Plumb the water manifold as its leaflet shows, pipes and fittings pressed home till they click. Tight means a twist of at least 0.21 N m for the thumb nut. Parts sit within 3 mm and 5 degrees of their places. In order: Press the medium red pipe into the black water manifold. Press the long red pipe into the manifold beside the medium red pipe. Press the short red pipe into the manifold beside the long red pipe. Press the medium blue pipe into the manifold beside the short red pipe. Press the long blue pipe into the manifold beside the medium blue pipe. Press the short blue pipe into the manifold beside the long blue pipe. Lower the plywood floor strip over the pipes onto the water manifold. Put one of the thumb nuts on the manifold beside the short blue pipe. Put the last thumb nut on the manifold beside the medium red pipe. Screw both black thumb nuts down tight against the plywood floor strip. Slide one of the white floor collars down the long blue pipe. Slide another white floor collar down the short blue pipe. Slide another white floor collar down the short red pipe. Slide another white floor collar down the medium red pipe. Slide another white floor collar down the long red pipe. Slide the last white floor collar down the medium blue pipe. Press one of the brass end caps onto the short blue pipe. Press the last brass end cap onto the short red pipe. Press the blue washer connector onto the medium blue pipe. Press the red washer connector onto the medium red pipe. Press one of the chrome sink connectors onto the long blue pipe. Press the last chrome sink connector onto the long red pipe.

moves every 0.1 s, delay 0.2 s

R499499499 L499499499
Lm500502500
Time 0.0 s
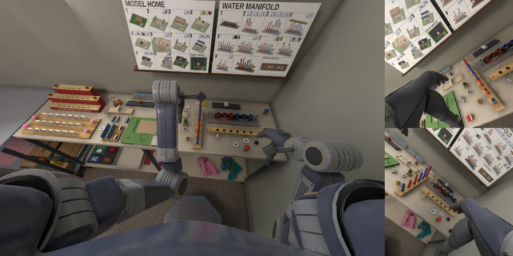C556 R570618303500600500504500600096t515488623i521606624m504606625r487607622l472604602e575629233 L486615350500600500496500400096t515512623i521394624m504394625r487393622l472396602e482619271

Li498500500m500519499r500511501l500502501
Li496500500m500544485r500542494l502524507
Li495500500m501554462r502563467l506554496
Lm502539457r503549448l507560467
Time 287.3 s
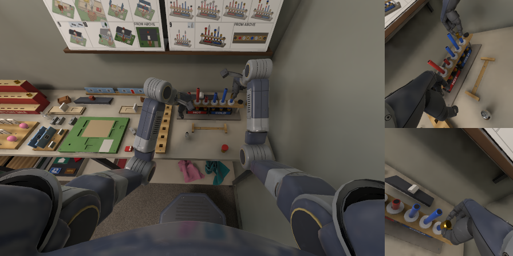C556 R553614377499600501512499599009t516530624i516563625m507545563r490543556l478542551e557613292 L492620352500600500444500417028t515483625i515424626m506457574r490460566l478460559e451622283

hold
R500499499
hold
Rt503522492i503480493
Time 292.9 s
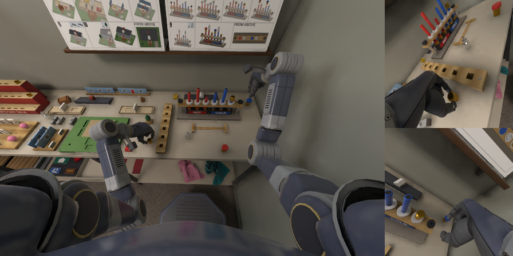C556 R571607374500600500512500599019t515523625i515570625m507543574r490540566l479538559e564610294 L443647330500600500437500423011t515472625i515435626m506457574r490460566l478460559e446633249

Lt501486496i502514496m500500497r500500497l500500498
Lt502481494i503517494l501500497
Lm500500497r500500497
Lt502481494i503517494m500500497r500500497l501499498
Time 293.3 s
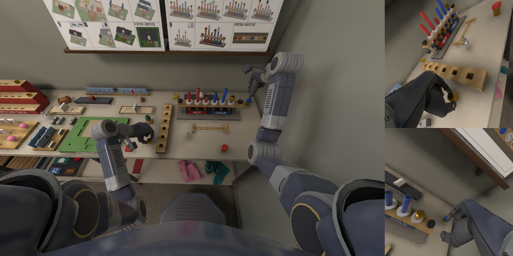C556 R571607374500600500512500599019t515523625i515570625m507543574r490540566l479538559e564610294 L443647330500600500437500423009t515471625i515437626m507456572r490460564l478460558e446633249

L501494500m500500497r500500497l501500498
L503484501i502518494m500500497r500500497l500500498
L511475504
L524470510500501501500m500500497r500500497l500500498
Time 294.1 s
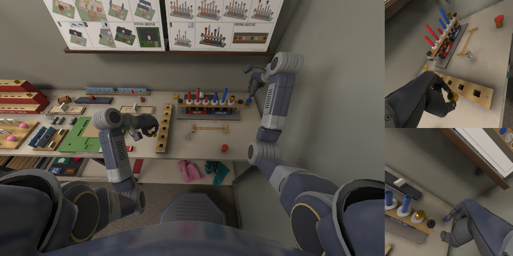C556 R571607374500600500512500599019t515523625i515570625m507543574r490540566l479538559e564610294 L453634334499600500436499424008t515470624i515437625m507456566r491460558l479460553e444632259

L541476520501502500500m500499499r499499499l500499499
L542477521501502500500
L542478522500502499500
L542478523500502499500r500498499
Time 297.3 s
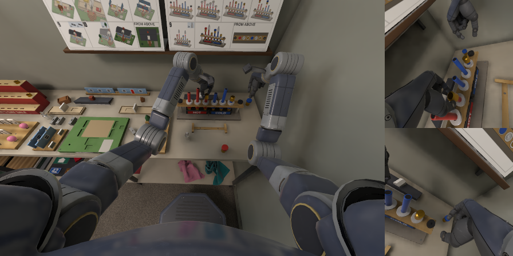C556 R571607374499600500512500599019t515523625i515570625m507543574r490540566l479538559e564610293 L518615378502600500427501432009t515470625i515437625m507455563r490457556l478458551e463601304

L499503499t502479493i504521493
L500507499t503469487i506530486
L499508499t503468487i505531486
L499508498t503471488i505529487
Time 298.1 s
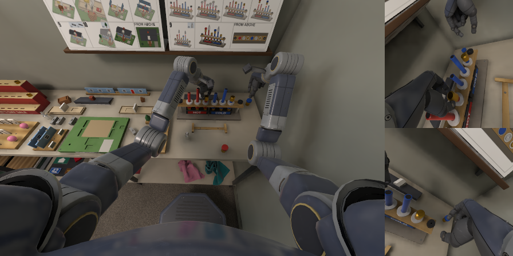C556 R571607374500600501512499599019t515523625i515570625m507543574r490540566l479538559e564610294 L518618379502600501427502431008t514469624i515437625m507454562r490457556l478458551e462603303

L499503498t505470488i503530486
L500497496t505469487i501531485
L500495497t507469487
L499493498t508469487
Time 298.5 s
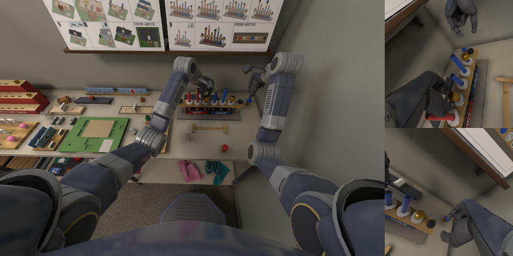C556 R571608374499600500512500599019t515523625i515570625m507543574r490540566l479538559e564610293 L518618378502600500427501431007t512468624i516438625m507454562r490457556l478458551e462603303

hold
hold
L499498498
L499502498
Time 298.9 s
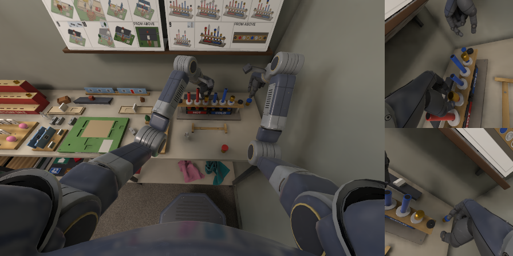C556 R571607374499600500512500599019t515523625i515570625m507543574r490540566l479538559e564610293 L518618378501600499427501432007t512468624i516438625m507454562r490457556l478458551e462603302

L499502498
L499502498t509469487
hold
hold
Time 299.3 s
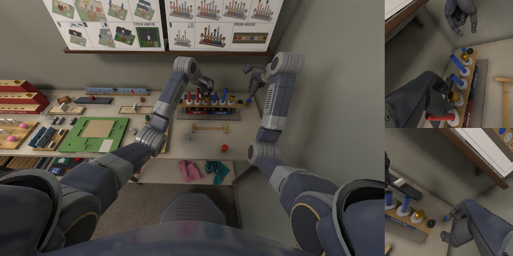C556 R571607374499600501512500599019t515523625i515570625m507543574r490540566l479538559e564610294 L518619379502600500427502432007t512468624i516438625m507454562r490457556l478458551e462603303

L499500498t507476491i504523491
L499499498t502492498i501508498
Lt499501500i499499500
Lt498502500i497499500
Lt500503500i499498500
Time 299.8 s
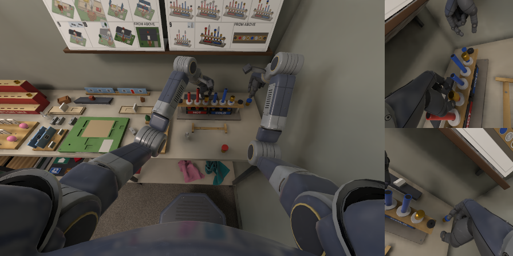C556 R571608374499600500512500599019t515523625i515570625m507543574r490540566l479538559e564610293 L518618379502600500427501431008t514469624i518437626m507454562r490457556l478458551e462603303

Lt500504500i499497500
Lt502507500i499494499m500501505r500502504l501502502
Lt502505500m500501506r500501503l501503503
Li499498500m499500506r500502506l500501504
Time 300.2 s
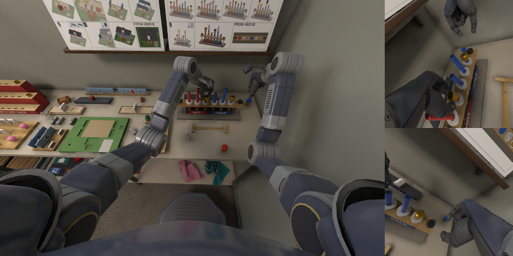C556 R571607374499600500512500599019t515523625i515570625m507543574r490540566l479538559e564610293 L518619378502600500427501432014t512473624i516433626m507454562r490457556l478458551e462603303

R500500500t500496500i500504500 L499497499t501500500m499500506r500501504l500501504
R504507505t500490500i500510500 L499490499m500501505r500500504
R509516511500501499500 L499482498m500500502r500500502
R515526518 L499476493500498500500m500500502r500500502l501500502
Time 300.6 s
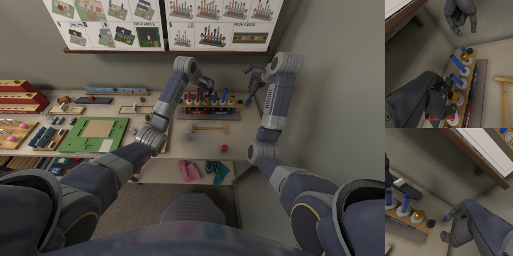C556 R572608375500600501512500599022t515521625i515573625m507543574r490540566l479538559e564610293 L518618378501600500427501432019t514477624i515429626m506456571r490459562l478461556e463602303

R519533524500502500500 L497475486500497500500r500500502
R521536527500502500500 L492480477500496500500r500500502
R522536528 L487489469500495501500r500501501l500500501
R521532526501502500500 L483502464499495501500m500500501
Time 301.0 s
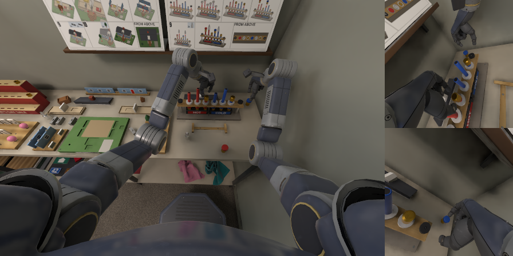C556 R578619382500600500514500599033t515513625i515580625m507543574r490540566l479538559e565610293 L517609375502600500429501430019t514477624i515429626m506456573r490459565l479461558e463601304

R518526522 L480514463499494501500
R512518515501501499500 L478523466499494501500
R507509508 L479526471499495501500
R503502503 L484522479499496501500
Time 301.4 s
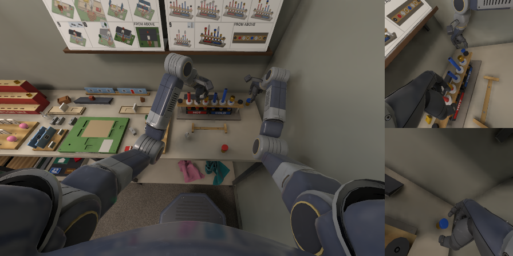C556 R588634395500600499516501599034t515513625i515580625m507543574r490540566l479538559e568605297 L509610359501600500436501423019t514477624i515429626m506456574r490460566l479461559e458614293

R500500500 L490516486500497500500
L495509493
hold
hold
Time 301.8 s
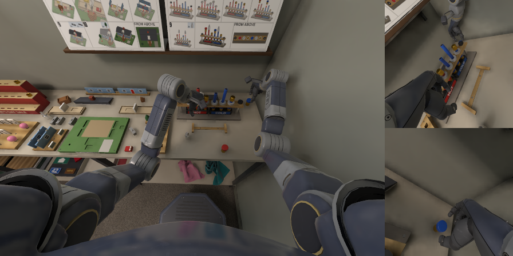C556 R589636397500600500516500599034t515513625i515580625m507543574r490540566l479538559e569604298 L503619351501600500440500420019t514477624i515429626m506456574r490460566l479461559e455621285

R498505500t500506500i500496500
R498511500t500507500i500495500
R498513499t500506500i500495500
R499511499t500505500i500495500
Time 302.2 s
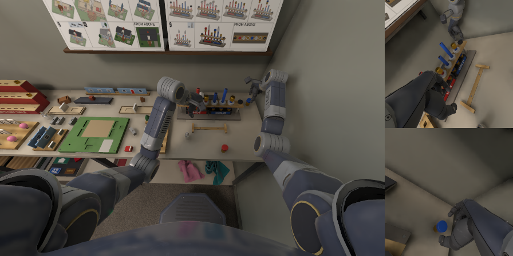C556 R589638397500600500516500599029t515516625i515578625m507543574r490540566l479538559e568605298 L503619351500600500440500420019t514477624i515429626m506456574r490460566l479461559e455621285

R499507499t500504500i500495500
R500502499t500504500i500495500
R500500499t500505500i500495500
Rt500505500i500495500
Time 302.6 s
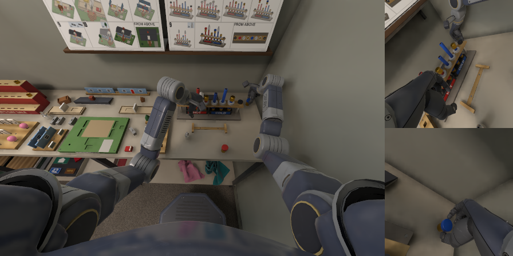C556 R589642397500600500516500599020t515523625i515571625m507543574r490540566l479538559e568605297 L503619351500600500440500420019t514477624i515429626m506456574r490460566l479461559e455621285

Rt500502500i500495500
Rt500504499i500496499 L499500499
R499499499t500511497i501490497m500500498r500501498l500501499
Rt501517495i502484495m500500497r500500497l501500497
Rt501518495i502484495m500500497r500500497l501500497
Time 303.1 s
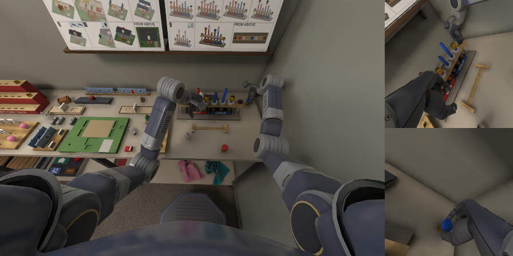C556 R589643397500600500516500599015t515526625i515567625m507543574r490540565l479539559e568605297 L503620351500600500440500420019t514477624i515429626m506456574r490460566l479461559e455621285

Rt501518495i502483495m500500497r500500497l501501497
Rm500500497r500500497l501500497
R499498499i503483495m500500497r500500497l500500498
Rm500500497r500500497l500500498
